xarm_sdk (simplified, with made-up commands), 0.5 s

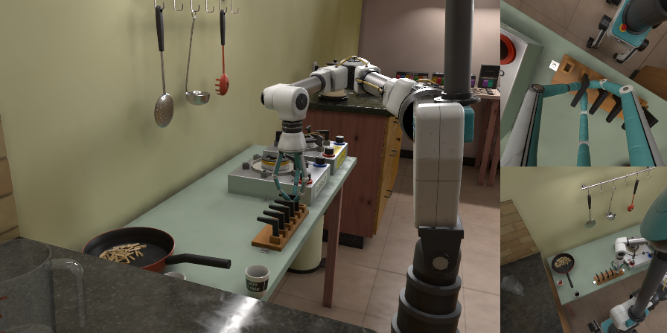R 396 -192 856, -6 0 -100, 8 100 0, 11, tips 0 -10 198, 11 7 200, -11 7 200. Camera 142 1017 1357, 29 -90 -31, -95 -31 1
arm.set_servo_cartesian([396.0, -191.5, 856.2, 180.0, -3.2, 175.3])
arm.set_gripper_position(52)
arm.move_thumb(0.0, -9.7, 197.7)
arm.move_index(10.7, 7.0, 200.2)
arm.move_middle(-10.7, 7.0, 200.3)

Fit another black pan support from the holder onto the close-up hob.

arm.set_servo_cartesian([407.6, -230.6, 937.3, 178.9, -3.5, 189.8])
arm.set_gripper_position(63)
arm.move_thumb(0.0, 13.1, 188.3)
arm.move_index(0.9, -12.8, 193.0)
arm.move_middle(0.0, -12.9, 193.0)
